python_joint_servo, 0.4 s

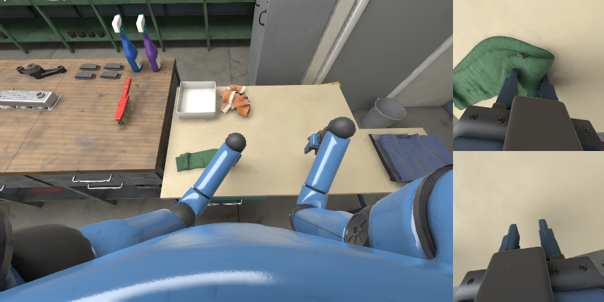R joints 29 8 111 3 -110 -16, 454 -406 901, 17 -3 -99, -19 -98 0, 35. L joints -38 15 86 -13 -101 -1, 464 -20 819, 13 18 -97, -58 -78 -22, 35. Torso joints 688. Base. Camera 95 -4 1596, 48 -3 -88, -6 -100 0
right.servo_j([0.498, 0.142, 1.941, 0.057, -1.917, -0.279])
right.gripper.move(0.035)
left.servo_j([-0.660, 0.262, 1.505, -0.229, -1.765, -0.025])
left.gripper.move(0.035)
torso.move(0.688)
base.move(0.000, 0.000, 0.000)

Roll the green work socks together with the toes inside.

right.servo_j([0.498, 0.143, 1.939, 0.057, -1.917, -0.278])
left.servo_j([-0.658, 0.267, 1.492, -0.247, -1.759, -0.029])
left.gripper.move(0.020)
